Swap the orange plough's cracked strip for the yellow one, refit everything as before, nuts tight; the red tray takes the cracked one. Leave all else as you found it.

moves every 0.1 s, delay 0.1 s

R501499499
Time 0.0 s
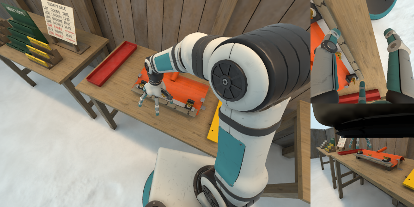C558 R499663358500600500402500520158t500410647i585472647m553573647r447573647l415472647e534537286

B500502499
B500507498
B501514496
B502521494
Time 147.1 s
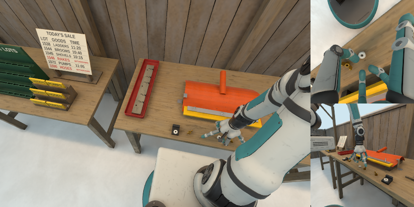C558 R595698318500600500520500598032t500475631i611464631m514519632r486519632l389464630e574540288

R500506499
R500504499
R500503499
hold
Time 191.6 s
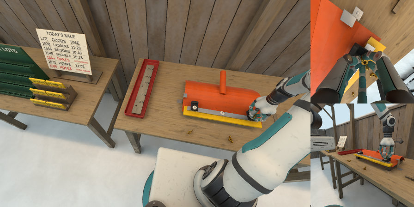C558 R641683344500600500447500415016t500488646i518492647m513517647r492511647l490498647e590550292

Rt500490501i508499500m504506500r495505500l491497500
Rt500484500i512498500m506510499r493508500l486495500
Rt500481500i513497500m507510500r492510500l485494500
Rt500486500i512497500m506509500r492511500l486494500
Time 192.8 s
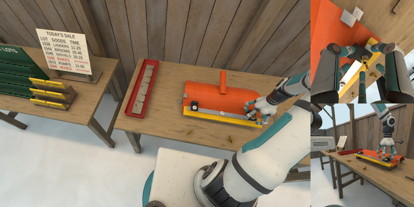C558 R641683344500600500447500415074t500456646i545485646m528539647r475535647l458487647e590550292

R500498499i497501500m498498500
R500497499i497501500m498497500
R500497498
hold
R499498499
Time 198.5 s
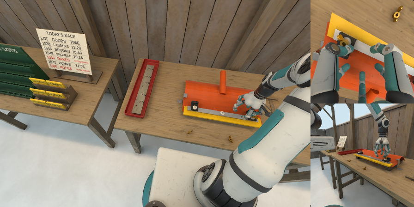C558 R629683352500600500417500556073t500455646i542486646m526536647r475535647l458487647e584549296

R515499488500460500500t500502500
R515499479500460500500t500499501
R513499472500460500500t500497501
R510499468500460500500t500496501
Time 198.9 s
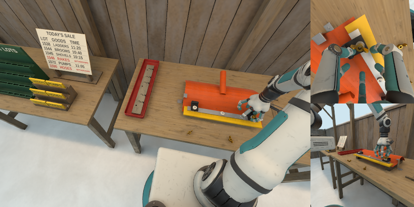C558 R634683346500600500400500498069t500460646i542486646m526536647r475535647l458487647e586548293

R506500468500462500500t500495501
R500500473500472500500
R494500480500483500500
R489499488500492500500
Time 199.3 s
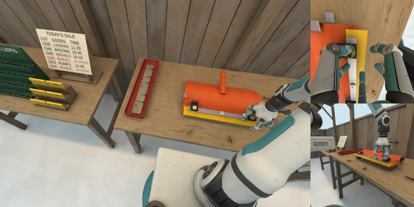C558 R636683334500600501413500451074t500453647i542486646m526536647r475535647l458487647e586545287

R484500493
R482500500t500505499
R483500507t500507499
R487499515t500507499
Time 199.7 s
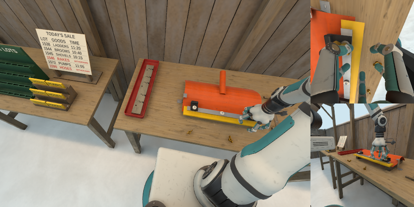C558 R630683333500600500415500447074t500453647i542486646m526536647r475535647l458487647e583543286

R493499519
R501500519
R509500517t500499500
R515500511t500497500
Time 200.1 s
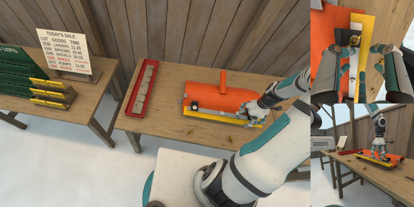C558 R629683340500600500415500447069t500460646i542486646m526536647r475535647l458487647e583544289

R518500504t500496500
R517499495t500494501
R514499489t500494501
R509499488t500495501
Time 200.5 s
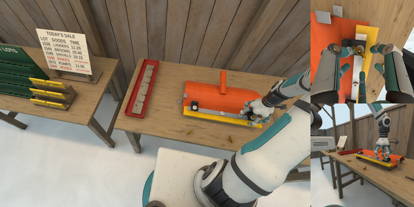C558 R636683340500600500415500447070t500458646i542486646m526535647r475535647l458487647e586547290

R504500489t500496501
R500500492
hold
Rt500501500
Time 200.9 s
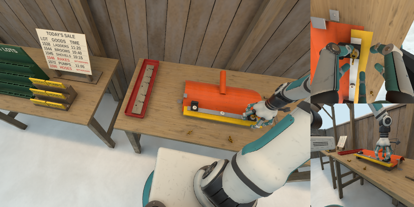C558 R637683337500600501415500447074t500453647i542486646m526535647r475535647l458487647e587546288

R500500498t500502500
Rt500501500i499500500m499498500r501499500l502501500
R502499500499499500500i495502500m496495500r503496500l505502500
R504500502499498500500i492503500m495493500r505493500l509503500
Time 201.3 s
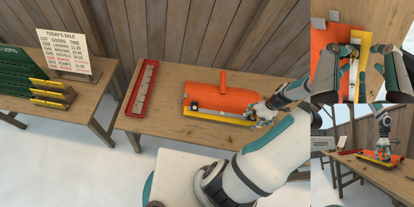C558 R637683337500600500415500447073t500453647i542486646m526535647r475535647l459487647e587546288

R505500504500498500500i490503500m493491500r506491500l511503500
R505500504500498500500i489503500m493491500r507490500l511503500
R505500504500497500500i489503500m496495500r506491500l506502500
R504501504500497500500i495502500m497495500r503496500l506502500
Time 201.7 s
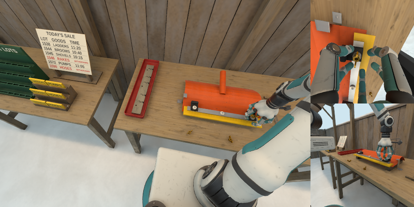C558 R640684339500600500417500444057t500454647i531490647m518525647r481525647l470490647e588548290

R503501503500498500500i495502500m497496500r502497500
R503500503500498500500t500505499i497501498m497495498r502497498l505502498
R503500502t500503500i499500500m499498500r501499500l502501500
R502501501t500505500i497501500m499498500r502498500l502501500
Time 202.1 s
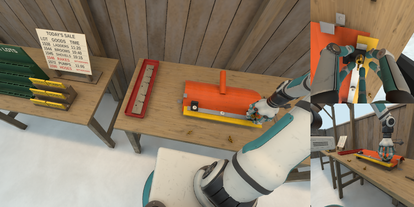C558 R642684341500600499420500441047t500457647i525492646m515520646r485521646l476492646e590549291

Rt500505500m498497501r502497501l504501501
Rt500506500i496501500m497496500r503496500l505501500
Rt500506500i496502500m496496500r503496500l505502500
Rt500506500i496502501m496495500r503496500l506502500
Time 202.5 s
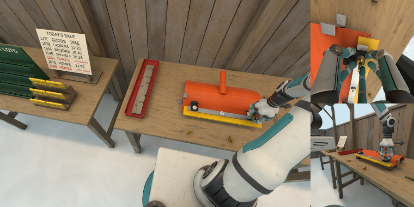C558 R642685341500600499420500441040t500462647i522493646m513518647r487518647l479493647e590550291

Rt500506500i496501500m496496500r503496500l505502500
Rt500506500i495501500m496495500r503496500l501500500
Rt500506500i494502500m496495500r503495500l500500499
Rt500506500i495502500m497495500r503495500l500500499
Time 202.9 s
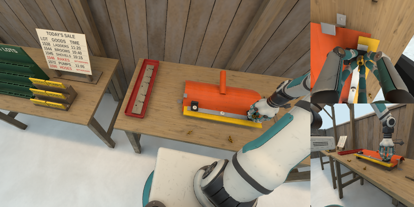C558 R642685341500600499420500441027t500469647i518494647m509513647r490514647l481494648e590550291

Rt500506499i495502499m496494499r503495499
Rt500506499i494502499m496494499r504494499
Rt500506500i495502500m496494501r504494499
Ri495502500m497496501r501498499
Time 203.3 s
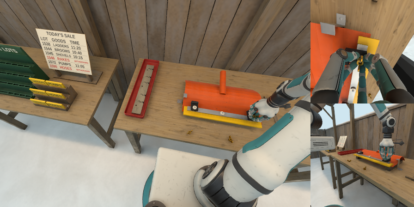C558 R642685341500600499420500441016t500476646i513496647m506508648r492511648l480494647e590550291

Rt500504500i500500499m499499498
Rt500505500
Rt500503500
Rt500504498i491504496m494491496r506493496l508502496
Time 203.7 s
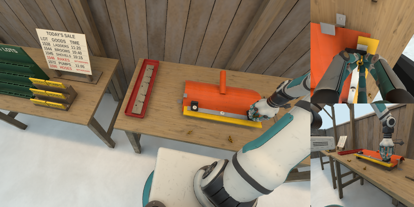C558 R642685341500600499420500441013t500481647i513495647m506508648r492511648l480494647e590550291

Rt500507496i485505493m490485493r509487492l513504493
R499499499501503500500t500510494i481507490m487482489r511484489l517505491
R499499500501521500500
R499499501500540500500
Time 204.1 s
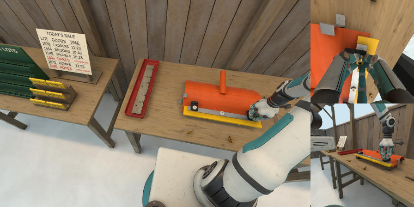C558 R642685341500600500416500445010t500481647i510496647m505506649r493509647l482495646e590550291

R499499501500549500500
R499499501500552499500i483506489m487485488l515503492
R499499502500553499500
R500499502501552500500i483507489m487484488l516498492
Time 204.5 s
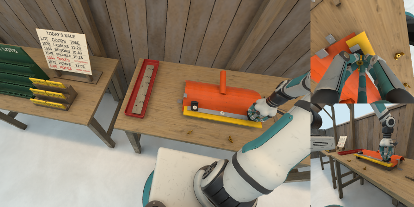C558 R641685342500600499403500525010t500481646i511495647m505506649r494509647l482497646e590550292

R501499501501550500500
R501499501500545499500i483508489l514497494
R501499501500541499500
R501499500500541500500i482509488l514496494
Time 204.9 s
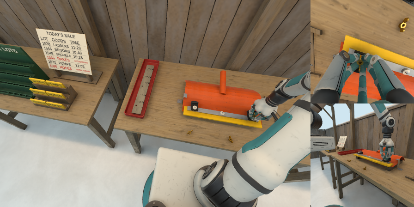C558 R641685343500600500434500575010t500480647i511494648m506505649r495509647l482497646e590550292

R502500499500541500500i482508489
R502500499500540500500
R501500499500541500500i481509488m485485487r503486492l512495494
R500500499500541500500i481508488r503486492l513504492
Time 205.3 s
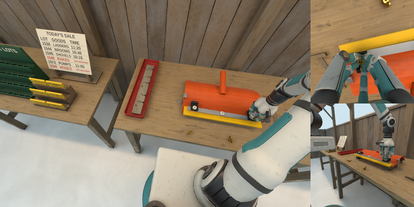C558 R642684343500600500487500599011t500479647i512494648m508505649r500510645l484496646e590550292

R500500499500541499500
R500500498500541499500
R500500499501534500500
R499500499501519500500
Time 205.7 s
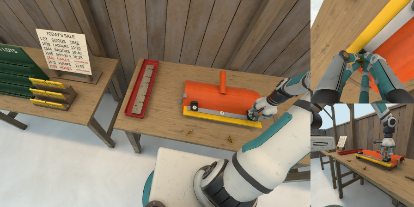C558 R642684344500600500543500590012t500479647i513492649m508503649r505511644l486498645e590550293

hold
hold
R496501500500489499500m486486488r502487492l510500494
R496500499500476499500t500509495i486508490m490492491r499491495l506499496
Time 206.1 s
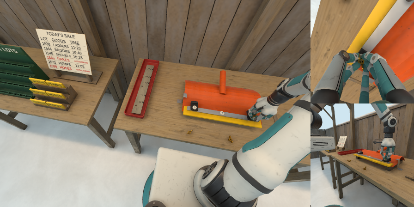C558 R643684344500600500543500590013t500479647i513492649m509503649r503512645l486498645e590550293

R496499499500474500500t500503497i498504495m499505496r494502499l498497499
R497498498500477500500t500497499i508500498m506514498r489510501l493496501
R498494498500486500500t500496500i511499499m509518501r488511502l493496502
R498493499t500495501i509498500m505512500r490508502l493496502
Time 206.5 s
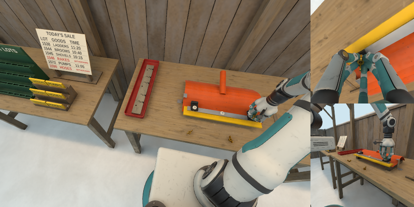C558 R642684343500600500513500599019t500478646i516494646m510510646r495515645l481494645e590550292

R499496499t500498500r493502501l496498501
Rm500501499l499500500
hold
Rr499500500
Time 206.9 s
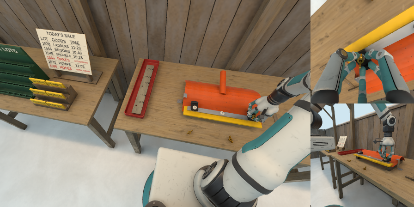C558 R642683343500600500512500599033t500475646i523492646m514520646r486520646l476492646e589549292

R499498499
R499494499
R499489498500499500500
R495484494500494500500
R488482489500488500500i499500500m499499500r501499500l501500500
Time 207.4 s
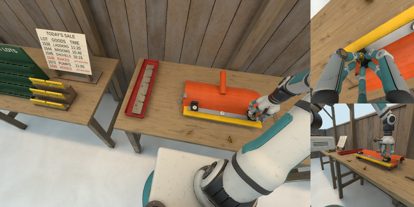C558 R641680343500600500510500600033t500475646i523492646m514520646r486520646l477492646e588548291

R477490480500477500500t500501500i498501499m499498499r501498499l502501499
R467501471500467500500t500504498i493502497m496494497r504494497l507502497
R463512468500463500500t500502500i499500500m500499500r500499500l501500500
R463520468500463500500t500502499i497501499m498497499r502497499l504501499
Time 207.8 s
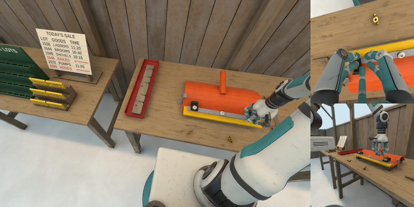C558 R630677333500600500471500596027t500477645i520493645m512517645r488517645l480493645e582542284

R464527468500464500500t500504498i494502497m495494497r504494497l507502497
R466532469500465500500t500498501i503499501m501502501r499502501l498499501
R470532473500468500500t500501500i499500500m499499499r501499499l501501499
R474529477499473500500t500496502i505499503m504505503r497505503l494498503
